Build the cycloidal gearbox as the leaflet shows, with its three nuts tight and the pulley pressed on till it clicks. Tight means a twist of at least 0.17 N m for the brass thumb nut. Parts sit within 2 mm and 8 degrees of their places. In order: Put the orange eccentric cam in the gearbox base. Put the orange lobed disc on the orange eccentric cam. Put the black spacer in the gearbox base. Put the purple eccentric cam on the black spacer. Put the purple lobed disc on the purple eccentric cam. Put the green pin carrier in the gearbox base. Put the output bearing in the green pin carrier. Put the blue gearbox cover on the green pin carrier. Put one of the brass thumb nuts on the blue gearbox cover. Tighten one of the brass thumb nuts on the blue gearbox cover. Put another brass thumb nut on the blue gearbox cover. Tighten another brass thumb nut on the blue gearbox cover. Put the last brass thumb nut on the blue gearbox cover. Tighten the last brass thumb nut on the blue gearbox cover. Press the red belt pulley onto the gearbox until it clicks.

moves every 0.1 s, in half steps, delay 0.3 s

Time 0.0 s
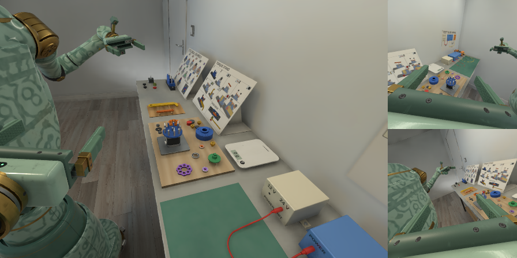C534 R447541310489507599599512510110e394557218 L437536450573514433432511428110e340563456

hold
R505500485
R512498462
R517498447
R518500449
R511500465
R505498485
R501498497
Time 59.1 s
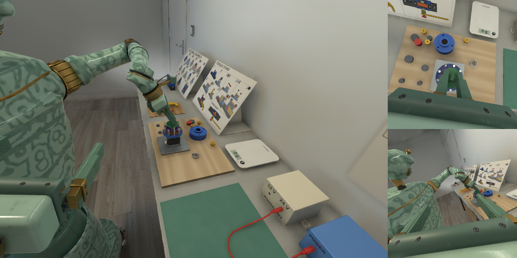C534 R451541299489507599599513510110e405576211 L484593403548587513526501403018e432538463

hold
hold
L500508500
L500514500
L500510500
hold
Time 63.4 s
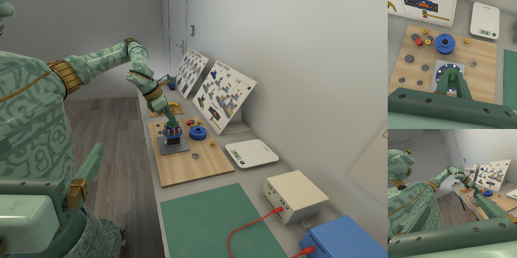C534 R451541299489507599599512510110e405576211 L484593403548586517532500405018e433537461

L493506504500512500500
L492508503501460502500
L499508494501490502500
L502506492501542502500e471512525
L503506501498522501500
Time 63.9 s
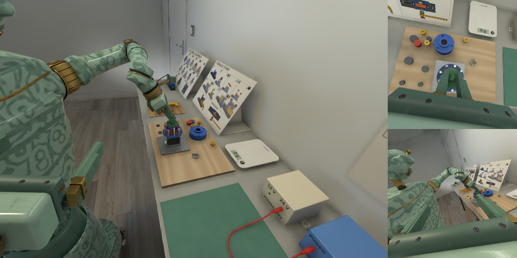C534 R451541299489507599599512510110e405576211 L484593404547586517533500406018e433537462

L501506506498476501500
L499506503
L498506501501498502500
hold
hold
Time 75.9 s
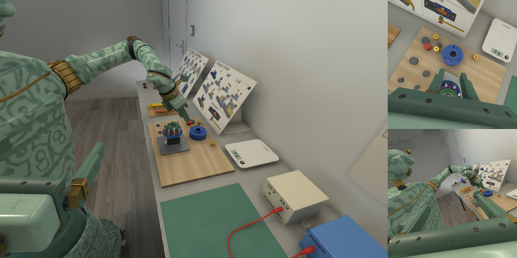C534 R451541299489507599599513510110e406576211 L499596414540589521544501410037e435537461

L526526519499526506500
L511512507499512503500
hold
hold
hold
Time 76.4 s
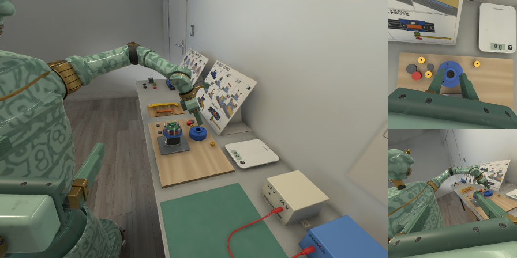C534 R451541299489507599599513510110e405575211 L512604423539592506512501401037e434541462

L500510500500500500540
L500520500500500500540
L498524501500500500540
L498522501500500500525
L500522500
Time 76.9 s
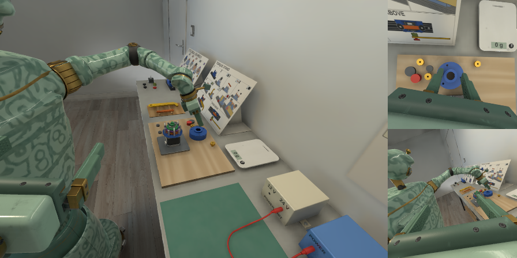C534 R451541299489507599599513510110e405575211 L512606422539592506512501401073e434542462

L500522500
L497528499
L499532498
L500532500
L500526500
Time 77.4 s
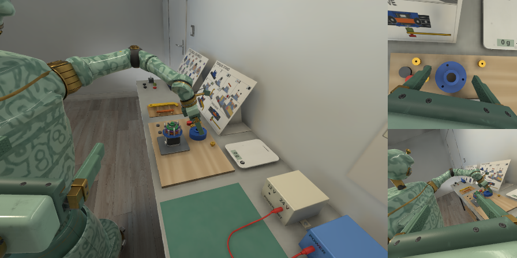C534 R451541299489507599599513510110e405575211 L512613423539592506512501401098e435545462

L497514499
hold
L498500501
hold
L500498500500502500473
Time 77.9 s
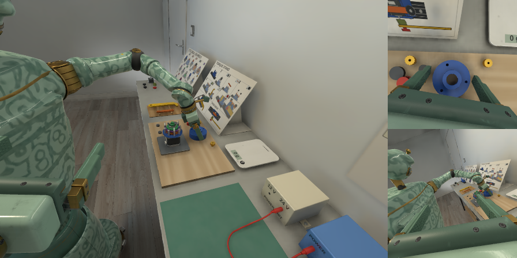C534 R451541299489507599599513510110e405575211 L512619423539592506512501401098e436547461

hold
hold
hold
L498494501
L497470499
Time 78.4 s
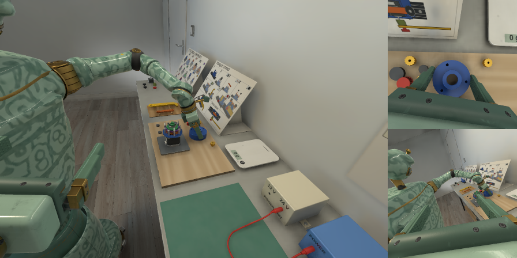C534 R451541299489507599599513510110e405575211 L512619423539592505511501401082e436547461

L497442499499498498500
L492416495500496500500
L485404491501496502500e489456502
L473402484501494502500
L459410476500492500500
L443426465500490500500
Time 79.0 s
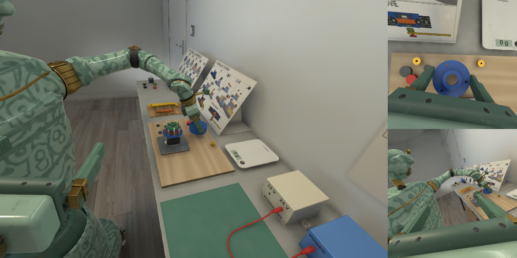C534 R451541299489507599599513510110e405575211 L511605422539592506512501401082e433541462

L430446456499488503500
L421474448499486503500
L417496446501484502500
L428510455501486502500
L447516467499488503500
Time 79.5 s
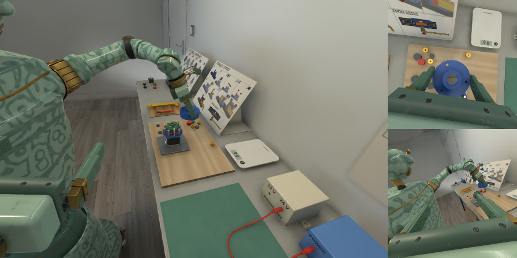C534 R451541299489507599599513510110e405575211 L498586413539592509521500402082e430534463

L471512483
hold
L497500499500500500500
hold
hold
